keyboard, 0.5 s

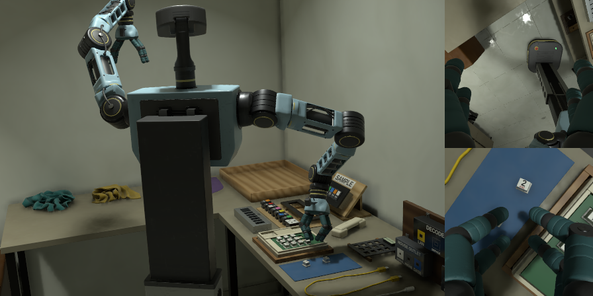R 281 751 1805, -17 91 -39, -84 7 54, 21, tips 19 -18 132, 19 19 131, -19 19 131, -19 -18 131. L -369 126 2154, 0 100 0, 98 0 -22, 112, tips 19 66 131, 19 -66 131, -19 -66 131, -19 66 131. Base. Camera 836, -1 22 97, 100 6 0

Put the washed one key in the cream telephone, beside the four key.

R> d31 f22 s34 i3 q40 j3
